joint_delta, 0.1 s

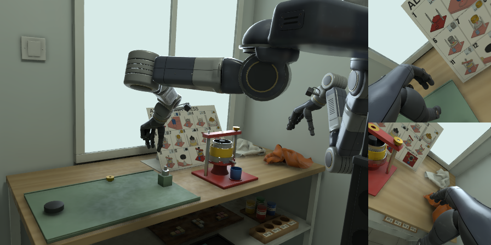R joints 37 27 -2 119 23 -113 -19, 415 -347 222, 0 0 -100, 100 1 0, 96, tips 15 -12 123, 21 106 124, 4 106 125, -13 107 122, -28 104 102. L joints 37 88 -108 74 59 -48 61, 641 218 137, 0 0 -100, -99 -12 0, 45, tips 15 -17 124, 24 -77 126, 6 -77 126, -10 -40 66, -21 -39 60. Torso joints 574. Base. Camera -409 696 452, 85 -49 -18, -49 -87 6

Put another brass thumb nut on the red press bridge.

R500499500500500501500500 L519482480456484504544499t500500500i500500500m500500500r500500500l500500500 B500500500
